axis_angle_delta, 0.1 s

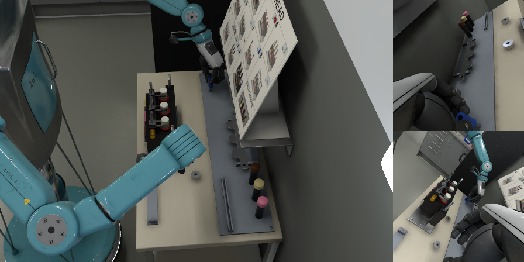R 485 -234 223, 0 0 -100, 19 98 0, 32, tips 15 24 124, 24 70 125, 6 71 125. L 612 211 67, 0 -1 -100, -64 77 -1, 10, tips 15 -32 124, 24 -55 126, 7 -59 125. Base. Camera 447 -846 1075, 7 64 -77, 100 -9 2

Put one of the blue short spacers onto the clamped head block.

right position: 0.0 0.0 0.0; gripper: 3.2; thumb: 0.0 0.0 0.0; index: 0.0 0.0 0.0; middle: 0.0 0.0 0.0
left position: 0.0 0.0 0.9; rotation: -0.73 0.61 -0.32 0.1; gripper: 0.0; thumb: 0.1 -0.9 -0.3; index: -0.1 0.5 -0.2; middle: 0.0 0.4 -0.2
base: 0.0 0.0 0.0
